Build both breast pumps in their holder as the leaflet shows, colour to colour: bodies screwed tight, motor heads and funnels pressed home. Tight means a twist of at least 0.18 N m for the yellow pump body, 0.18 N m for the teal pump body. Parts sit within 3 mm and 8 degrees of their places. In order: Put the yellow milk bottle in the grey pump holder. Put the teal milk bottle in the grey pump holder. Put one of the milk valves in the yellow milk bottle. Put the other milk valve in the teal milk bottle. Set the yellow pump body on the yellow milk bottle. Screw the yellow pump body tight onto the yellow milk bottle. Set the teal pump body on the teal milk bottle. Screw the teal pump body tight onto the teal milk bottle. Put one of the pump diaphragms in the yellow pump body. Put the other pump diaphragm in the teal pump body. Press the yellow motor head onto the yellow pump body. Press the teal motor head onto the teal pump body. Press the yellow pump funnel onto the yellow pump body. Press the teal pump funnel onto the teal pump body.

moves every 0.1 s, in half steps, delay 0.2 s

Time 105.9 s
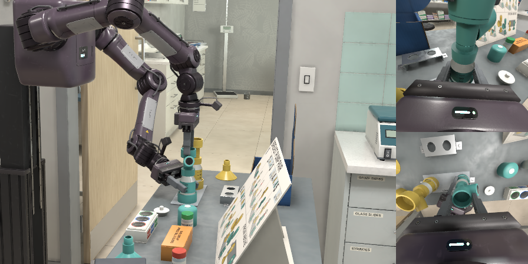C512 R495608673500600501485501401047e451498628 L499637671572531438435500424049e457568773

R499500499500566500500
R497498500500564500500
R497498500500550500500
R497498500500536500500
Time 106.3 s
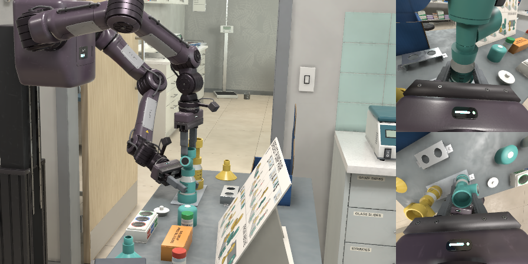C512 R495608673500600500451501413046e450502626 L499637671572531438435500424049e457568773

R497498500499524501500
R499498501499518501500
R499498501500512500500
R497498500500508500500
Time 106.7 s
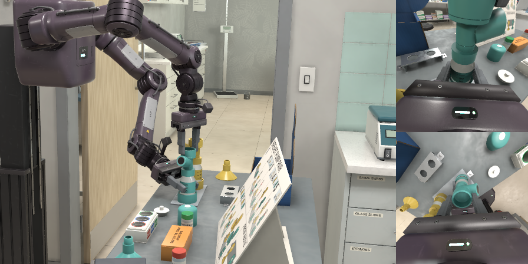C512 R495608673500600500429500430047e450504624 L499637671571531437434500425049e457568774

hold
hold
hold
L499498501500496500533
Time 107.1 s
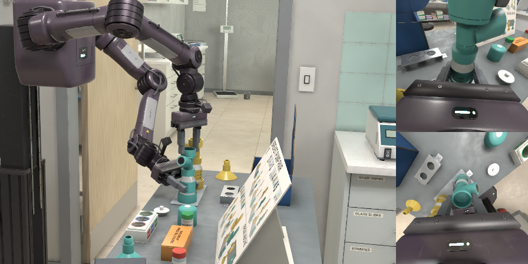C512 R495608673500600500425500434047e450505624 L499637671571531437434500425049e457568773

hold
hold
hold
hold
hold
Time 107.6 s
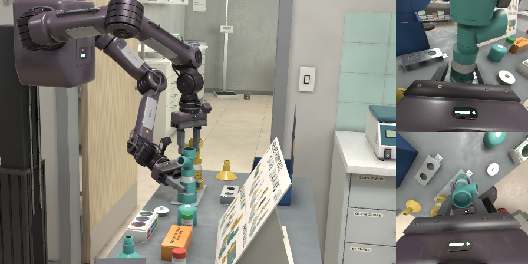C512 R495608673500600500424500434047e450505624 L499637671572531438435500424071e457568773

R497498503500518500500
R497498503500552500500
R497498500501574499500e500518494
R497498500501580499500
